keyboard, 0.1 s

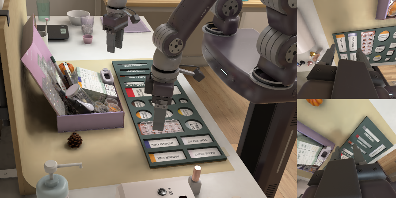R -77 546 1234, 0 100 0, 47 0 88, 41. L 76 550 803, -1 100 0, 6 0 100, 68. Base. Camera 674, 5 52 85, 100 -9 0

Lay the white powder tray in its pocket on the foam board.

R> a3 s7 e6 x8 L> s1
